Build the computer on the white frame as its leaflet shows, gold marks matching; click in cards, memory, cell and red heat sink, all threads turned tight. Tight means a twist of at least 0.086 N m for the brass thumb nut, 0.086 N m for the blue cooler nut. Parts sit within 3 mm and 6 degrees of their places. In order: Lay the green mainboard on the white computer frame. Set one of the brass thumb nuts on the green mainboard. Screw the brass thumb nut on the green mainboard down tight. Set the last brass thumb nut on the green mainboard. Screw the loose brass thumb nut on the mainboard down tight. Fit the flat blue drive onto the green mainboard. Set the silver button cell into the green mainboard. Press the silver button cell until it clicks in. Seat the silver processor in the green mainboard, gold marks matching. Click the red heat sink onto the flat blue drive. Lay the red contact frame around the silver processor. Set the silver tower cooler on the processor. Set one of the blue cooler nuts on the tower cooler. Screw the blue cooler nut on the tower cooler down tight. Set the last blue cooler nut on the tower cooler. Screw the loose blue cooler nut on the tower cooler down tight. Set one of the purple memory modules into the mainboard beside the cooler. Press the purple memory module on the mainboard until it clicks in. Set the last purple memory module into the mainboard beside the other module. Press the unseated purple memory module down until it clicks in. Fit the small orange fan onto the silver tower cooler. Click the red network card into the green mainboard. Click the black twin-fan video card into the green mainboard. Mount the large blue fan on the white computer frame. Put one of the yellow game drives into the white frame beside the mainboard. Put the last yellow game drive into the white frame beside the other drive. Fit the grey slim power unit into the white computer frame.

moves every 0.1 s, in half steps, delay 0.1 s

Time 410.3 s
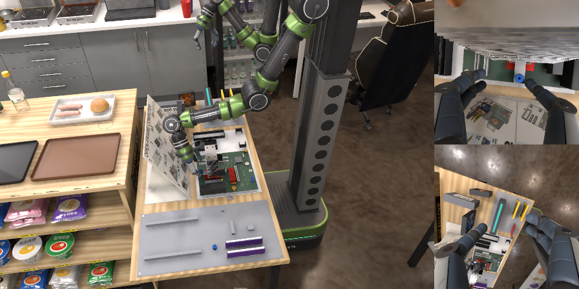C541 R481678655500600500586500551065t500458645i512540646m488540646e555681642 L470750509534592520511517402066t500540645i512457647m488458647e532672525

hold
hold
hold
L525498513
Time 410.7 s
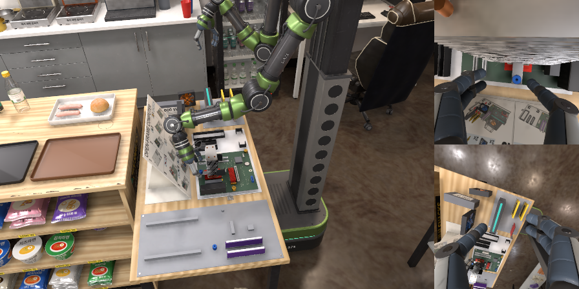C541 R481677655500600500586500551065t500458645i512540646m488540646e555681642 L470750509534592520511517402069t500544645i512457647m488458647e532672525

L542498526
L536498537
L509498539
L483498532
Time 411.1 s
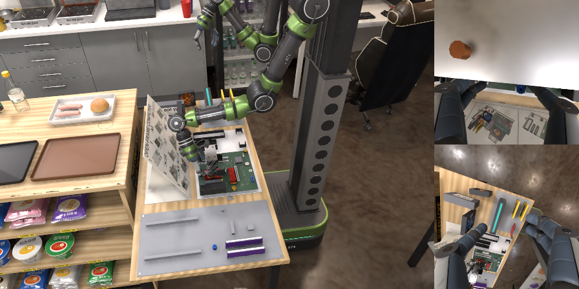C541 R481677655500600500586500551065t500458645i512540646m488540646e555681642 L475750512533592520511517402069t500544645i512457647m488458647e538674527

L472500523
L461500506
L456500491t500494500
L471498470t500489501
